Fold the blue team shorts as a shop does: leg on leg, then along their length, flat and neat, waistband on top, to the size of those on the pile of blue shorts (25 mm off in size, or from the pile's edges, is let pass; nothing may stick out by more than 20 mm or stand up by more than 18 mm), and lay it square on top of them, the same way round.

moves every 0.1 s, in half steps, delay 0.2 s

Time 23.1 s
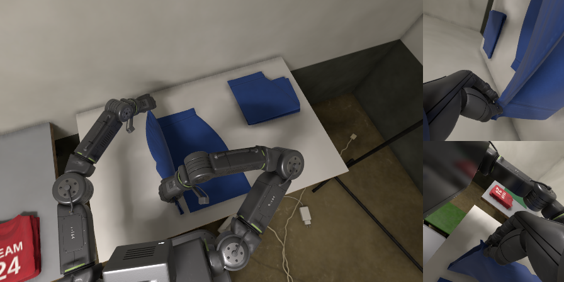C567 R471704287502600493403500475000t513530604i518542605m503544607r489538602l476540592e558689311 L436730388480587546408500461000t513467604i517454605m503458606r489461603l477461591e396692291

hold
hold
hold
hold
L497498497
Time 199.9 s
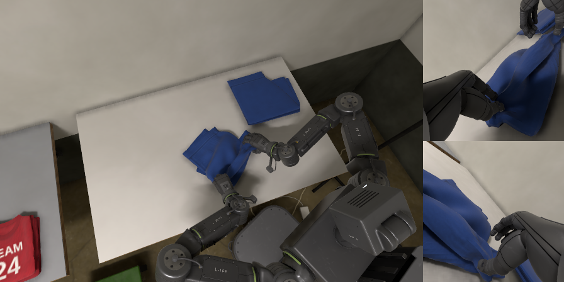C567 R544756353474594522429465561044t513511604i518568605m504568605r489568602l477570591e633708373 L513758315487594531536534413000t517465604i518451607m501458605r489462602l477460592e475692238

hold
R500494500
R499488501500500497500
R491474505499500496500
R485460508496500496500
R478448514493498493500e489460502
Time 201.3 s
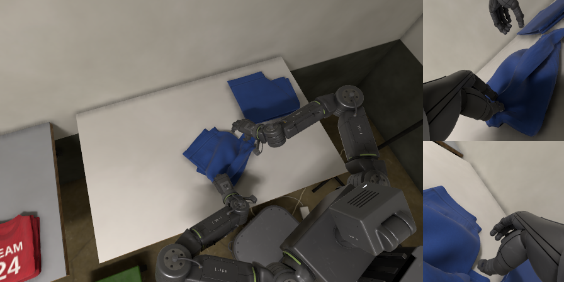C567 R530744363487598512425482564044t513511604i518568605m504568605r489568602l477570591e624696372 L513758315487594531536534413000t517465604i518451607m501458605r489462602l477460592e475692238

R438520548491500490500
R444534542495500491500
R453546537496500493500
R462550529496500496500
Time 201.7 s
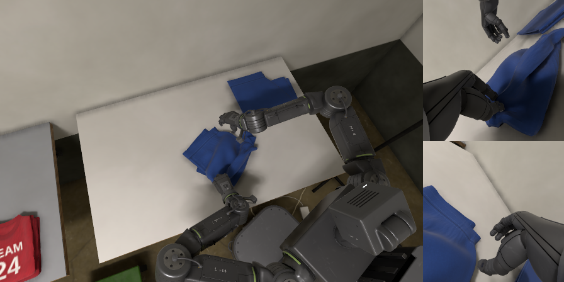C567 R518745372495600504424494564044t513511604i518568605m504568605r489568602l477570591e612695371 L513758315487594531536534413000t517465604i518451607m501458605r489462602l477460592e475691238

R470546524496500496500
R481536517
R488526511
hold
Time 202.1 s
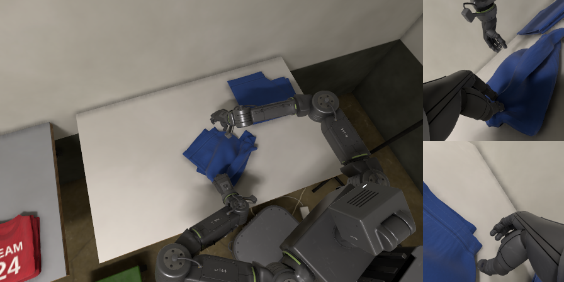C567 R510753378499600500423499564044t513511604i518568605m504568605r489568602l477570591e604700369 L513758315487594531536534413000t517465604i518451607m501458605r489462602l477460592e475691238

hold
hold
R503500500
hold
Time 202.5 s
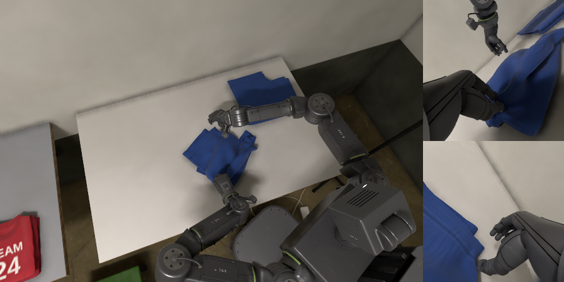C567 R508757379500600500423500564044t513511604i518568605m504568605r489568602l477570591e602702368 L513758315487594531536534413000t517465604i518451607m501458605r489462602l477460592e475691238

hold
R503500500
hold
R503500500
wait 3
R501500499t500504500i500498500m500499500r500498500l500498500
R501504499t500514499i500493500m500496500
R499510499t500505500i500498500m500499500
R497514500499502499500t501514498i500492499m500495499
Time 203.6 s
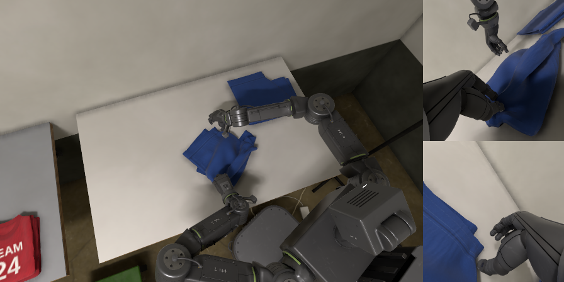C567 R508757380500600500423500564044t513511604i518567605m504568605r489568602l477569591e602702368 L513758315487594531536534413000t517465604i518451607m501458605r489462602l477460592e475691238

R496518498t500494501i500502500m500501500e488502495
R496522498
R494524497t499491501m500502501
R494524500
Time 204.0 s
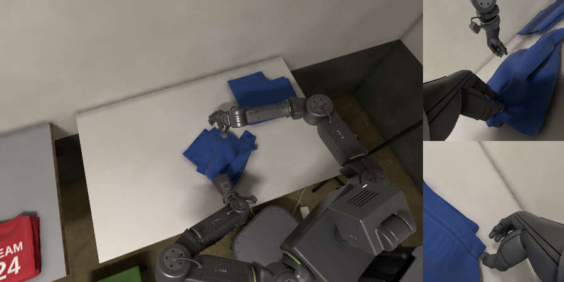C567 R508760380501600500424501565027t513522604i518561605m504564605r489566602l477568591e601703367 L513758315487594531536534413000t517465604i518451607m501458605r489462602l477460592e475692238

R494524500
R497520500
R499514499
R499508499
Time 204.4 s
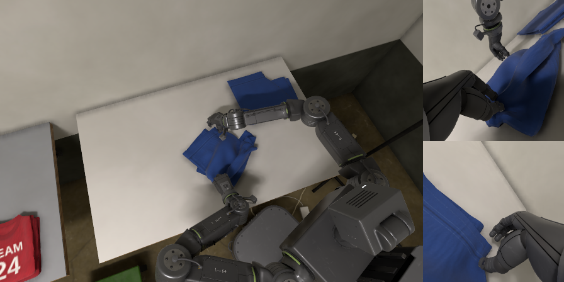C567 R507764380501600500424501565039t513513605i518565605m504566606r489566602l477568591e599705367 L513758315487594531536534413000t517465604i518451607m501458605r489462602l477460592e475692238

hold
hold
R501500499
hold
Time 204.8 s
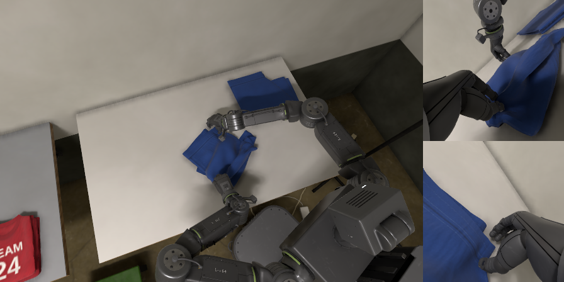C567 R506767380501600500424501565040t513513605i518565605m504566606r489566602l477568591e598706366 L513758315487594531536534413000t517465604i518451607m501458605r489462602l477460592e475692238

hold
hold
hold
R501498499
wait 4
R501500499
R501502499
hold
R503502497
R501502499
R501502499
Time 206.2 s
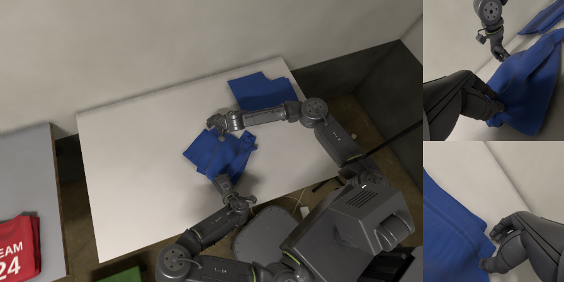C567 R506767380501600500424501565040t512513605i518565605m504566606r489566602l477568591e598707366 L513758315487594531536534413000t517465604i518451607m501458605r489462602l477460592e475692238

hold
R501502499
hold
hold
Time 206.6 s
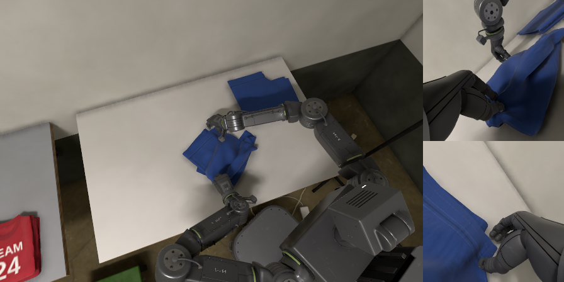C567 R506768380501600500424501565040t513513605i518565605m504566606r489566602l477568591e598707366 L513758315487594531536534413000t517465604i518451607m501458605r489462602l477460592e475692238

Rt500502499i500499500m500498499r500498500l500498500
Rt500506500i500495500m500494499r500495500l500494500
Rr500495500
Ri500495500m500495500r500494500l500494500
Rt500504500i500495500m500496500r500494500l500494500
R503502500t500505500m500496500r500494500
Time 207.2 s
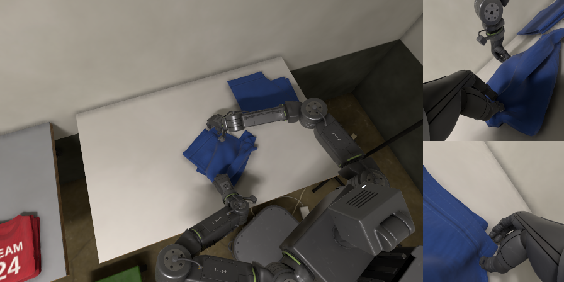C567 R506768380501600500424501565032t513516605i518561605m504561605r489562602l477562591e598707366 L513758315487594531536534413000t517465604i518451607m501458605r489462602l477460592e475692238

Ri500495500m500496500r500494500l500495500
Rt500505500i500495500m500496500r500494500l500495500
R501504499t500506500i500495500m500496500r500494500l500495500
Rt500506500i500495500m500496500r500494500l500495500
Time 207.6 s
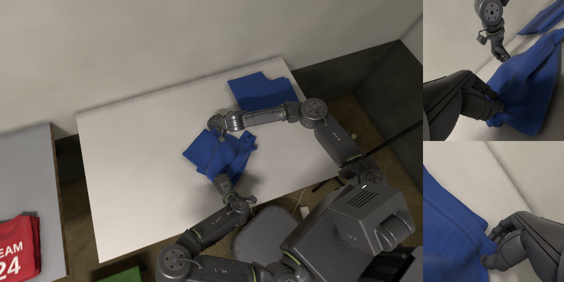C567 R506768380501600500424501565026t513519605i518557605m504557605r489555602l477557591e598707366 L513758315487594531536534413000t517465604i518451607m501458605r489462602l477460592e475692238

Rt500507499i500495500m500495500r500494500l500495500
Rt500508499i500495500m500495500r500494500l500495500
Rt500508499i500494500m500495500r500494500l500495500
Ri500494500m500495500r500494499l500495500
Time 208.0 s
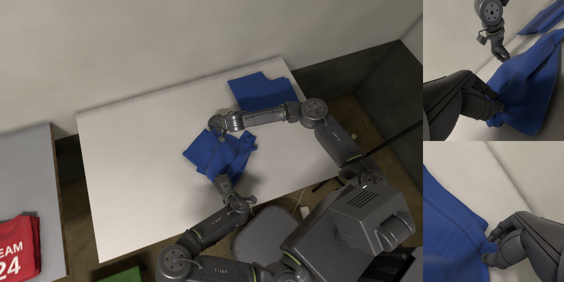C567 R506768379501600500424501565018t512521605i518551606m504552605r489548603l476551592e598707366 L513758315487594531536534413000t517465604i518451607m501458605r489462602l477460592e475692238

Rt500501500i500493500m500495500r500494499l501495500
R501502501i500493499m500495500l501495500
Ri500493498m500495500r500497500l501495500
R503504500i500494498m500495500l500496500
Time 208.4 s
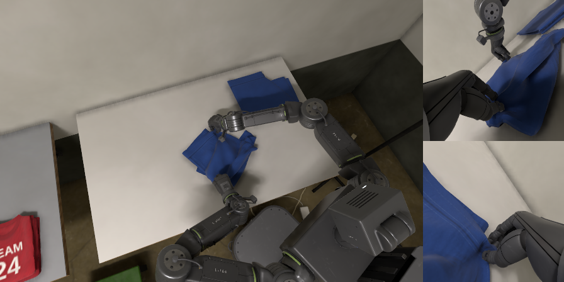C567 R506768379501600500424501565008t513525605i518546606m504546605r489541602l476545592e598707366 L513758315487594531536534413000t517465604i518451607m501458605r489462602l477460592e475692238

Rm500495500
Rt501515496i499495498m500497498
Rt503531487i498486493m500493495
Rt506544474i497478487m501490492
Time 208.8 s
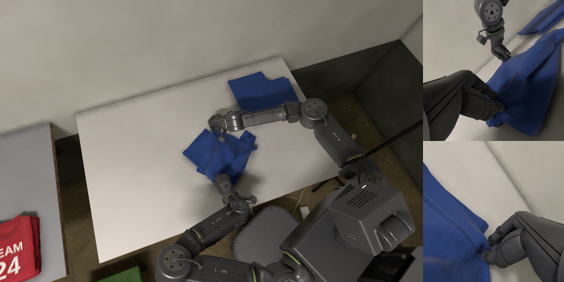C567 R506768380501600500424501565005t513524605i518541605m504541606r489538602l477540592e598707366 L513758315487594531536534413000t517465604i518451607m501458605r489462602l477460592e475692238

Rt507543472i497476486m501489493
hold
Rt507542473i497475485
Rm501488494
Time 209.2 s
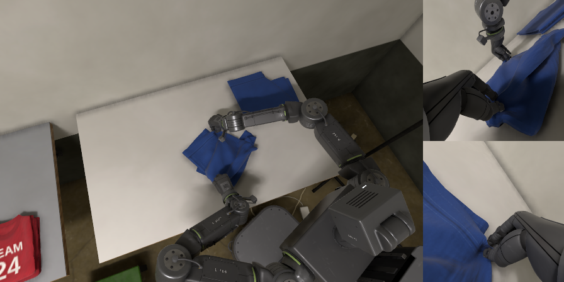C567 R506768380501600500424501565000t513529604i518542605m504540604r489538602l477540592e598707366 L513758315487594531536534413000t517465604i518451607m501458605r489462602l477460592e475692238

R501504499
Rt507542472i496474484m501487493
hold
Rt507543472i496473484
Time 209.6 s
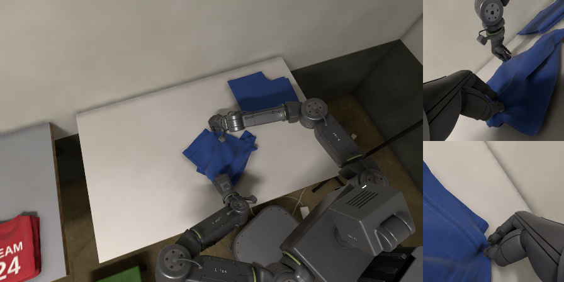C567 R506768380501600500424501565000t513529604i518542605m503539605r489538602l477540592e598707366 L513758315487594531536534413000t517465604i518451607m501458605r489462602l477460592e475692238

hold
hold
Rm502487492
hold
hold
hold
hold
hold
hold
R501502499
hold
R501504499
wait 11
R501498499
R500494497
R500486497
R497476494
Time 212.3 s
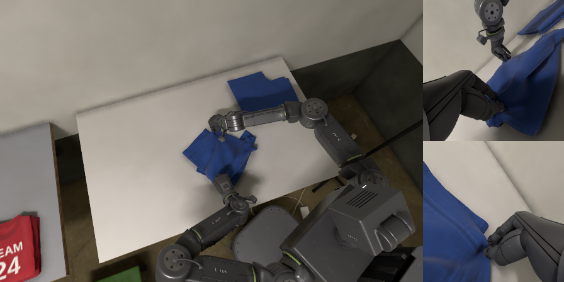C567 R506768380501600500424501565000t513529604i518542605m503539605r489538602l477540592e598707366 L513758315487594531536534413000t517465604i518451607m501458605r489462602l477460592e475692238

R496462493
R495454488501500501500t506543471
R491446484
R487440480503498503500
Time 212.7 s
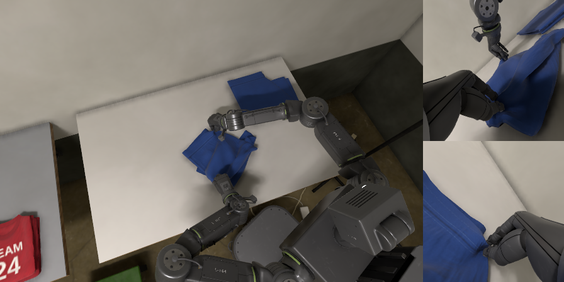C567 R505763379500600500424500565000t513530604i518542605m503539605r489538602l477540592e598705366 L513758315487594531536534413000t517465604i518451607m501458605r489462602l477460592e475692238

R479434471503494503500
R475432463504492504500e483464491
R471432456503490506500
R468436453504488507500
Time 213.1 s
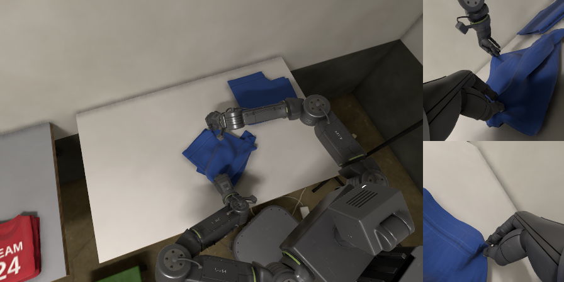C567 R502752375499600501423498564000t513530604i518542605m503539605r489538602l477540592e597701366 L513758315487594531536534413000t517465604i518451607m501458605r489462602l477460592e475692238

R467440452504486507500
R466446450505486506500
R463450447505486506500
R459452446504488507500
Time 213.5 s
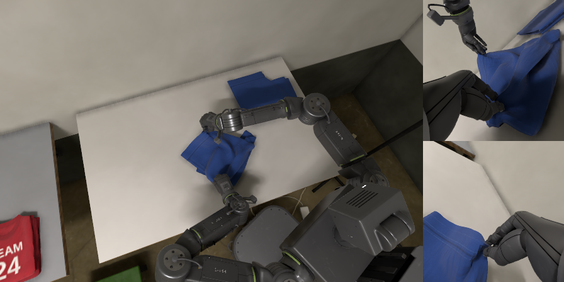C567 R495740366494600504418493557000t513530604i518542605m503539605r489538602l477540592e592694363 L513758315487594531536534413000t517465604i518451607m501458605r489462602l477460592e475692238

R456456443504488507500
R453462440503488506500e459484470
R453472440503488506500e456484467
R453482440503490506500
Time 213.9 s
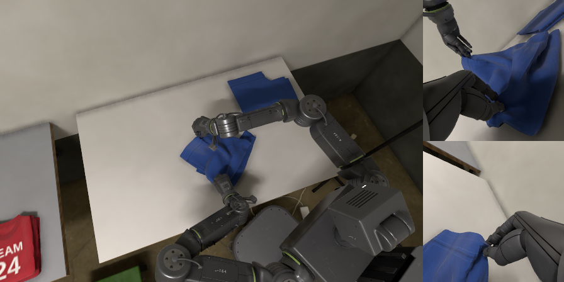C567 R488733357490599506414489551000t514530604i518542605m503539605r489538602l477540592e588692360 L513758315487594531536534413000t517465604i518451607m501458605r489462602l477460592e475692238

R456494440503490506500
R460502444503492506500
R466510450503494506500
R470512457501496504500
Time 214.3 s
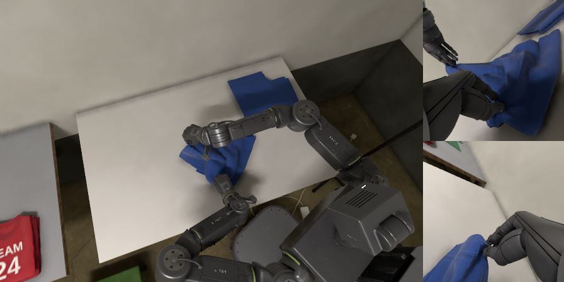C567 R479730346487599507412486545000t514530604i518542606m503539605r489538602l477540592e580690354 L513758315487594531536534413000t517465604i518451607m501458605r489462602l477460592e475692238

R475512466501496504500
R482512474
R488508481
R495506488501498501500
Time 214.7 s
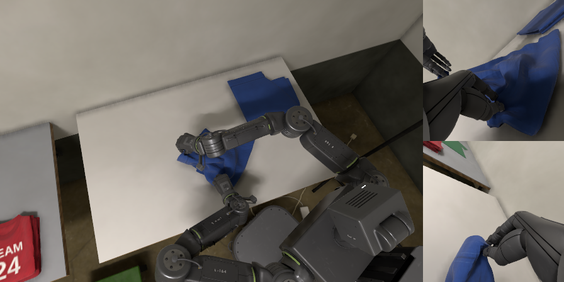C567 R473733339485599507411483542000t514530604i518542606m503539605r489538602l477540592e574692349 L513758315487594531536534413000t517465604i518451607m501458605r489462602l477460592e475692238

R499502493
hold
hold
hold
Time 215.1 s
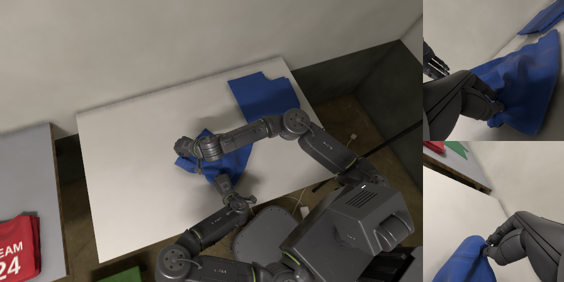C567 R472734337484598508410482541000t514530604i518542606m503539605r489538602l477540592e572693347 L513758315487594531536534413000t517465604i518451607m501458605r489462602l477460592e475692238

R503498500
hold
R504498502
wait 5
R504498502
R507498505499502499500
R512498511
R516498518497504497500
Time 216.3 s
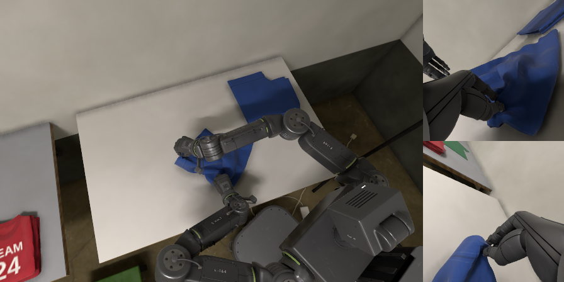C567 R472734337484598508411482541000t514530604i518542606m503539605r489538602l477540592e573693347 L513758315487594531536534413000t517465604i518451607m501458605r489462602l477460592e475692238

R523500525497504497500
R527502532496506496500e518496516
R532504538497506494500
R535506541497508494500
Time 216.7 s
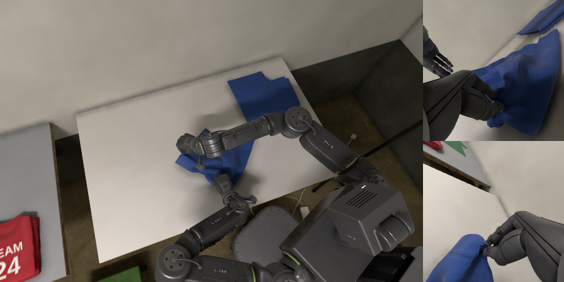C567 R475734341486599507411485543000t514530604i518542606m503539605r489538602l477540592e574693349 L513758315487594531536534413000t517465604i518451607m501458605r489462602l477460592e475692238

R537510547497510494500
R539516549496510493500
R539524549496510493500
R539532549497510494500
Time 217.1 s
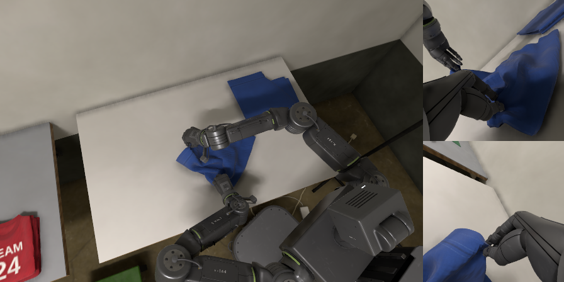C567 R480736349490599505413488548000t514530604i518542606m503539605r489538602l477540592e579693353 L513758315487594531536534413000t517465604i518451607m501458605r489462602l477460592e475692238

R537536547496510496500e524514521
R536538546496510496500
R533540543497512494500
R532544541497512494500
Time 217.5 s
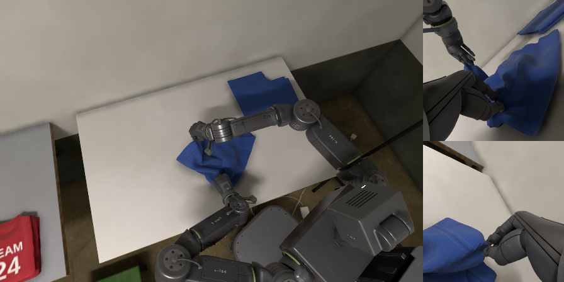C567 R487742357494600503416493554000t514530604i518542606m503539605r489538602l477540592e584695358 L513758315487594531536534413000t517465604i518451607m501458605r489462602l477460592e475692238

R531546540497512494500
R529548538496510496500
R529548535496510496500
R528546531497508497500
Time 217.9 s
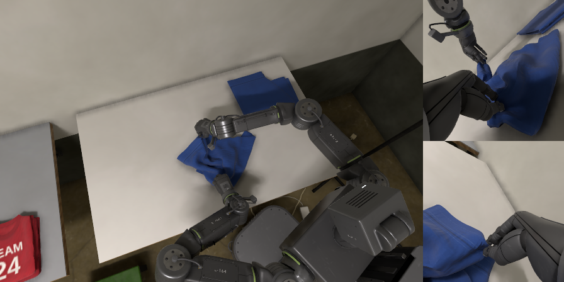C567 R492750365497600502420497560000t514530604i518542606m503539605r489538602l477540592e587699360 L513758315487594531536534413000t517465604i518451607m501458605r489462602l477460592e475692238

R525542528497506497500
R521536524499504499500e511514506
R516530518499504499500
R515524513
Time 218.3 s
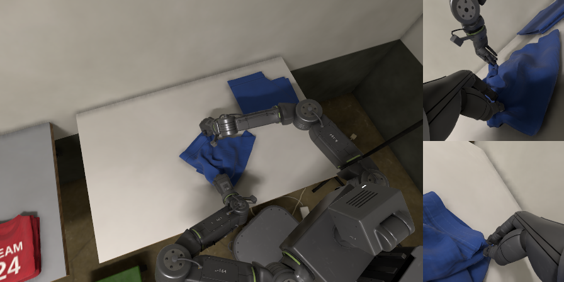C567 R497758371500600500423500563000t514530604i518542606m503539605r489538602l477540592e590703362 L513758315487594531536534413000t517465604i518451607m501458605r489462602l477460592e475692238

R511516509
R508510506
hold
hold
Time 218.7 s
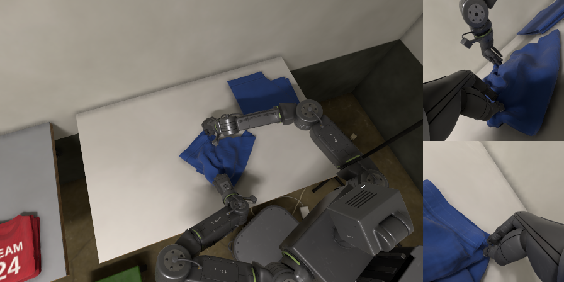C567 R499763373500600499424500565000t514530604i518542606m503539605r489538602l477540592e592705363 L513758315487594531536534413000t517465604i518451607m501458605r489462602l477460592e475692237

R501500499
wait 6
R501498501
R500500506
R497500508
R495502512500502500500
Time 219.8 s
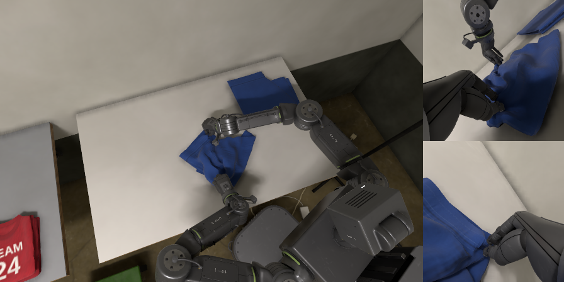C567 R499763374500600499424500565000t514530604i518542606m503539605r489538602l477540592e592705363 L513758315487594531536534413000t517465604i518451607m501458605r489462602l477460592e475692237

R495502510
R497502508503502500500
hold
hold
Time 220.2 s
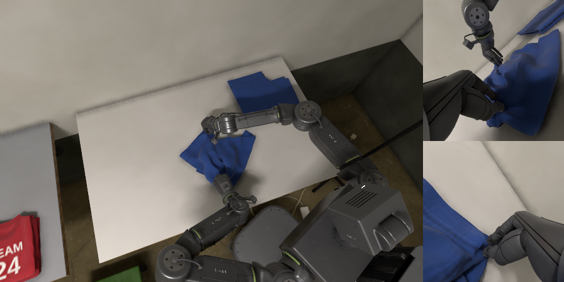C567 R498764375500600499424501565000t514530604i518542606m503539605r489538602l477540592e591706363 L513758315487594531536534413000t517465604i518451607m501458605r489462602l477460592e475692237

hold
R503498500t506542473m502488493r500501500l500501500 Lt503460473i497532483
Rt503531484i498485492m501499497r499509502l497508502 Lt500473485i498521491m502503497r499491502l497493502
Rt500501499i500511501m500520502r498521503l497521503 Lt496504500i500493500m501484501r498477503l498481503
Rt499476501i500527501m500533501r500531501l500531501 Lt495528501i499481499m501472501r498469501l500469500
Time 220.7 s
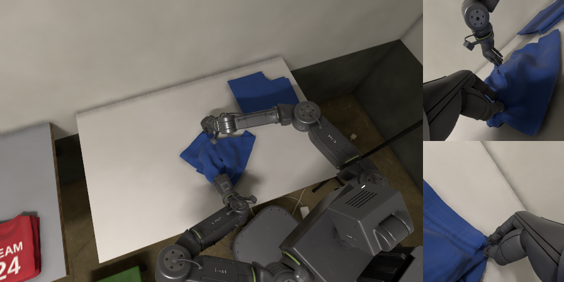C567 R498764376500600500424500565000t514530604i518542606m503539605r489538602l477540592e590706362 L513758315487594531536534413000t517465604i518451607m501458605r489462602l477460592e475692237

Rt499470501i500529499m500531500r500525499l503525499 Lt495534500i498477498m502471500r501476499l503472498
Rt499470500i499525498m500519499r502514498l503516497 Lt497533499i499477497r502488498l503482497
Rt500487499i499511498m500508499r501509498l502508498 Lt499514499i500489498r502491498
Rt500497499i500503499 Lt500502500m500498500l500496499
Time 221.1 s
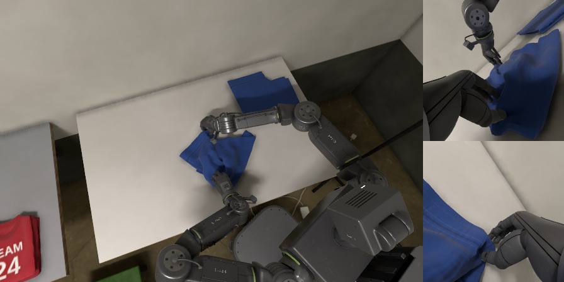C567 R498764376500600500424500565046t513511605i518568606m503570606r488568604l476570593e590706362 L513758315487594531536534413046t513489605i517432606m503430606r488432603l476431593e475692237

Ri500499500 Li500501500l500498499
R500498500
Rt500501500
R499496501 L501496499
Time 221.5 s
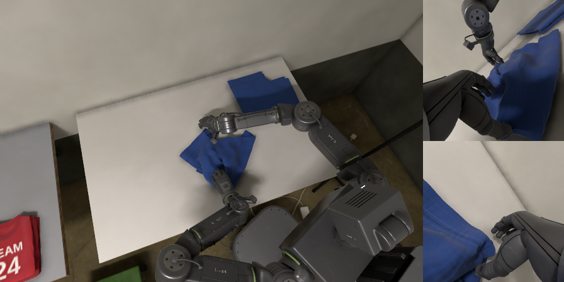C567 R498764376500600500424500565058t513504604i518575605m503574605r489574602l477575592e590706362 L513758315487594531536534413059t513497605i518425605m503426605r489425602l477425592e475692237

R499496501 L501492499
R499492501 L501488499
R500488500 L503484500
R500486500 L503480500
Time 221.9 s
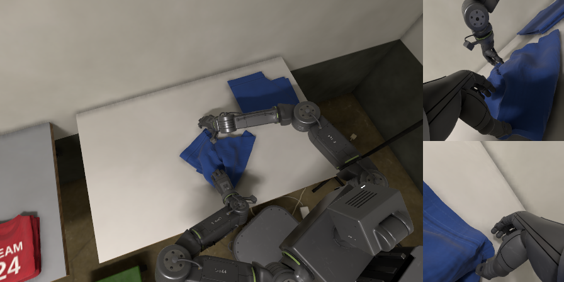C567 R497764377500600500424500565057t513504604i517574605m503574605r489575602l477575592e590706362 L513758315487594531536534413058t513496605i517426605m503426605r489425602l477427592e475691237

R501484499 L501478499
L501484499
hold
hold
